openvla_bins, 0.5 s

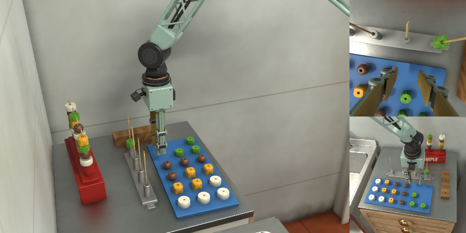R -58 97 1344, 1 88 48, -30 -45 84, 52. Camera 1689, -3 -88 -47

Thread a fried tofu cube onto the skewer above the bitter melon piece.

191 154 78 128 131 131 76
